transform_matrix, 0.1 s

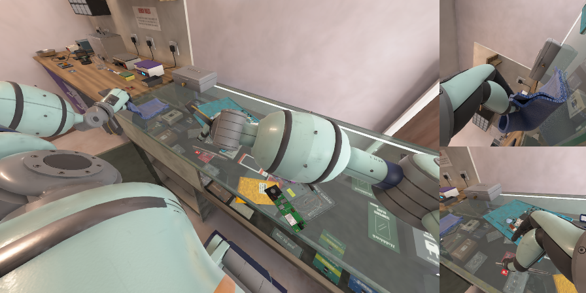R 374 314 97, -10 63 -77, 99 15 -1, 26, tips 15 18 124, 15 75 125, 6 44 75, -10 40 66. L 342 734 82, 50 64 -58, -76 0 -65, 0, tips 15 -37 125, 17 -54 126, 7 -45 63, -10 -43 56. Camera 111 49 416, 55 42 -72, 60 -80 -1
right matrix: -0.110 0.989 -0.100 0.374 0.758 0.149 0.635 0.314 0.642 -0.006 -0.766 0.097; gripper: 0.026; thumb: 0.015 0.018 0.124; index: 0.015 0.075 0.125; middle: 0.006 0.044 0.075; ring: -0.010 0.040 0.066
left matrix: 0.421 -0.758 0.498 0.342 -0.766 -0.004 0.642 0.734 -0.485 -0.652 -0.583 0.082; gripper: 0.000; thumb: 0.015 -0.037 0.125; index: 0.017 -0.054 0.126; middle: 0.007 -0.045 0.063; ring: -0.010 -0.043 0.056

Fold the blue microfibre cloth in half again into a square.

right matrix: -0.110 0.989 -0.101 0.374 0.758 0.149 0.635 0.314 0.642 -0.007 -0.766 0.097; thumb: 0.015 0.019 0.124; middle: 0.006 0.044 0.074
left matrix: 0.347 -0.844 0.409 0.357 -0.766 -0.004 0.643 0.733 -0.541 -0.536 -0.648 0.085; thumb: 0.017 -0.060 0.117; index: 0.020 -0.033 0.118; middle: 0.007 -0.044 0.063; ring: -0.010 -0.042 0.056
